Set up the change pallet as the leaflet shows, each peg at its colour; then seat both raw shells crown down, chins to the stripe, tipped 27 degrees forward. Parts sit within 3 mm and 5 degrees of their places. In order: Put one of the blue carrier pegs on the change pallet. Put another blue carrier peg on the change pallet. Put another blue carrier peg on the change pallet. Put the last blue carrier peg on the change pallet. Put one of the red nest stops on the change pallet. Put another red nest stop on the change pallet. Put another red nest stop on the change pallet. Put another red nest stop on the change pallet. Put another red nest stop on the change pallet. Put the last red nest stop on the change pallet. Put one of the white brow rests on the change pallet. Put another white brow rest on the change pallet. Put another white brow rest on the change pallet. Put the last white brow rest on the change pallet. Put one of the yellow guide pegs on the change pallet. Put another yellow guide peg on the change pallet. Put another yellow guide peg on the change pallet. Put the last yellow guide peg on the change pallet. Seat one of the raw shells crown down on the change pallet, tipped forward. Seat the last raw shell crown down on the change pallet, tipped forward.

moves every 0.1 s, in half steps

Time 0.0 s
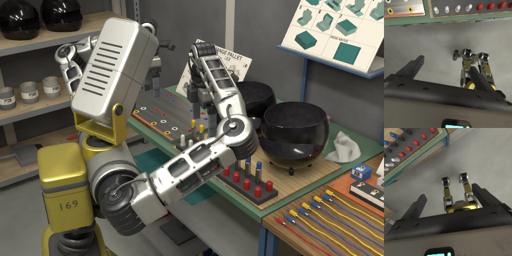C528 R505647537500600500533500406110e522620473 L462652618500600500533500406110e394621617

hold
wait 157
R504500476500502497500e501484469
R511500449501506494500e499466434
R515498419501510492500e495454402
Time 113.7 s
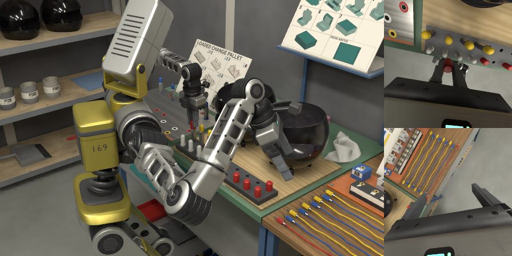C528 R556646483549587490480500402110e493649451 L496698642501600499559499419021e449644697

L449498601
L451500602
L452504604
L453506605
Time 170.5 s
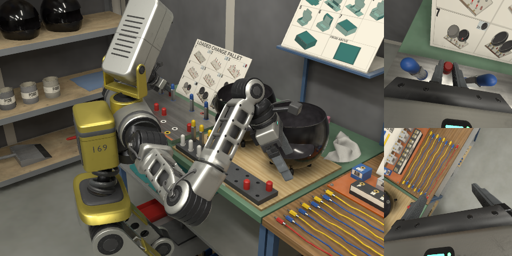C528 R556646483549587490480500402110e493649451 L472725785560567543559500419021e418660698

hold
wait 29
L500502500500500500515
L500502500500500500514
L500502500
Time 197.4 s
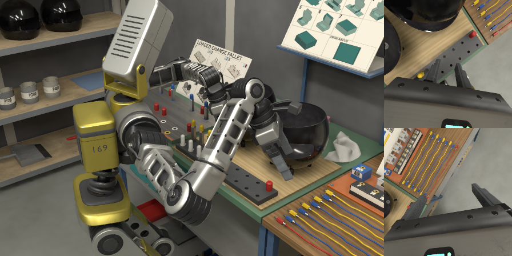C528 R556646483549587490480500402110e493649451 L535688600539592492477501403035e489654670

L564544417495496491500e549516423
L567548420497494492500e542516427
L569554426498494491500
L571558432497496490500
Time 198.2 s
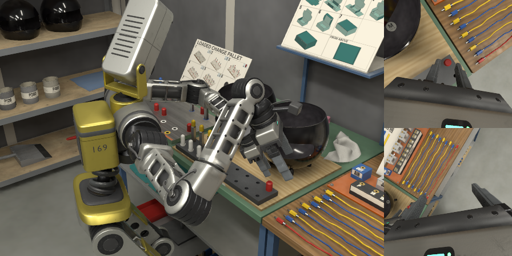C528 R556646483549587490480500402110e493649451 L562711570550587492484500401035e502665639

L518528496
L507512502499500498500
hold
hold
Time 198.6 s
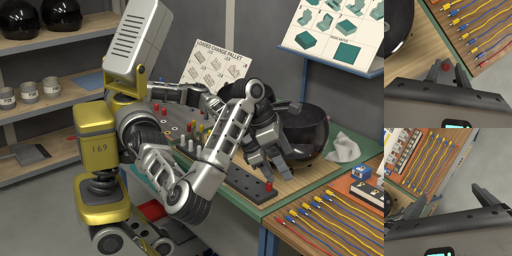C528 R556646483549587490480500402110e493649451 L564715570551586492484500401035e502667638

hold
hold
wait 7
L501524502
L501546502e496518498
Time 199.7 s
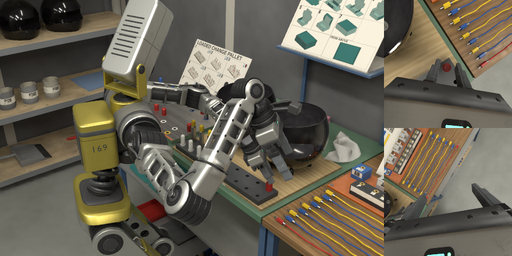C528 R556646483549587490480500402110e493649451 L565718570551586492484500401035e502668638

L500546500e496516498
L500530500
L500516500
hold
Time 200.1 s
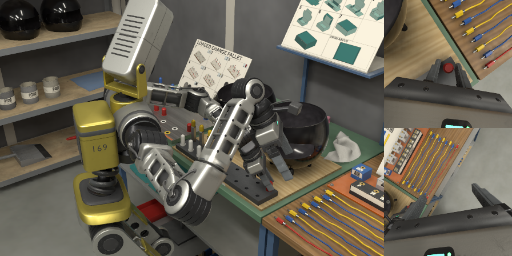C528 R556646483549587490480500402110e493649451 L565724570551586492484500401035e501671637

hold
hold
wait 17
L500500500500500500465
hold
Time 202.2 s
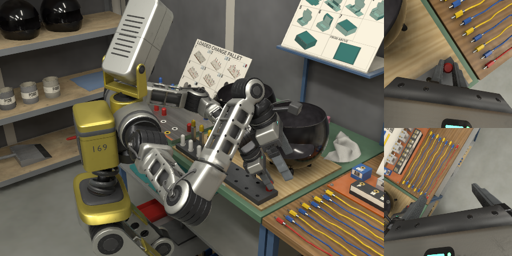C528 R556646483549587490480500402110e493649451 L565724570551586492484500401021e501671637

hold
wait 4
L500474500
L497448502
L488434517501496502500
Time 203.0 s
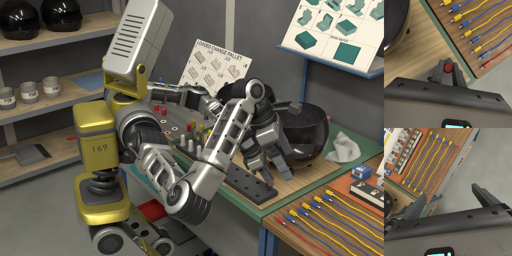C528 R556646483549587490480500402110e493649451 L565718570551586492484500401021e502669638

L477436539501492504500
L461438561501490507500
L450442575500486510500e485464568
L444448584500484510500
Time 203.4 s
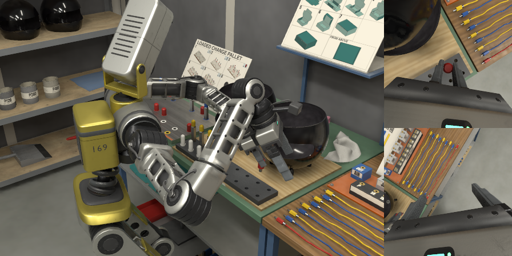C528 R556646483549587490480500402110e493649451 L557705582547588496492500400021e500662649

L442456588502484509500
L439462591501484507500
L439466591501484507500
L439470594501482507500
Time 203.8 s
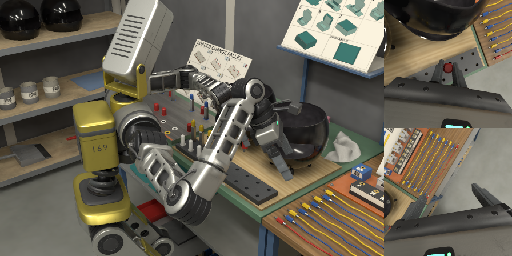C528 R556646483549587490480500402110e493649451 L544696601543590501503500400021e492658666

L439472594501482507500e446482570
L438476592501484507500e437482572
L436478593499484506500
L437480595499482506500
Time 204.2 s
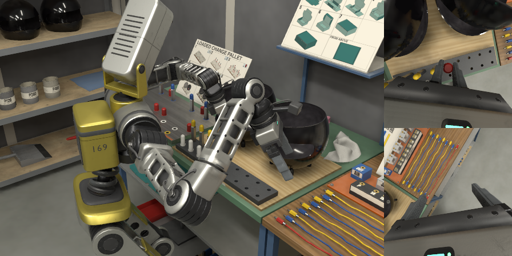C528 R556646483549587490480500402110e493649451 L531691621540592506515500401021e479655681

L437484595499482506500
L437486595499482506500
L436488596500484503500
L436488596500484503500
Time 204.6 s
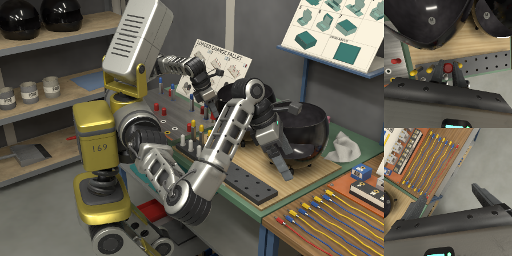C528 R556646483549587490480500402110e493649451 L518687641536593510527499404021e459655694

L437490595500482503500
L437492595500482503500
L437494595500484503500
L437496595500484503500
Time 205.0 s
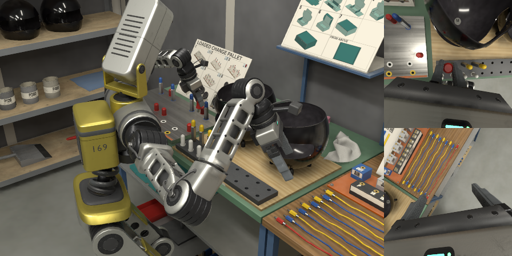C528 R556646483549587490480500402110e493649451 L505685662533593513539499408021e434654699

L437498595501484502500
L437498595501484502500
L437500595500482500500
L437502595500482500500
